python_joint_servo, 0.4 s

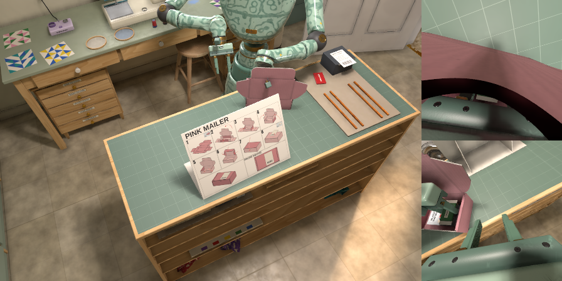R joints 64 38 -78 123 53 -88 87, 481 -72 130, 61 27 -74, 40 -92 -1, 45. L joints 58 20 -59 84 95 -124 104, 503 122 49, -1 1 -100, 17 -98 -1, 51. Torso joints 348. Base. Camera 1644 225 1220, -56 -18 -81, -26 96 -4
right.servo_j([1.108, 0.656, -1.368, 2.151, 0.929, -1.533, 1.518])
right.gripper.move(0.045)
left.servo_j([1.004, 0.358, -1.025, 1.471, 1.662, -2.158, 1.807])
left.gripper.move(0.051)
torso.move(0.348)
base.move(0.000, 0.000, 0.000)

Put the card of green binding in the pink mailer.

left.servo_j([0.985, 0.350, -1.023, 1.450, 1.625, -2.126, 1.775])
left.gripper.move(0.062)
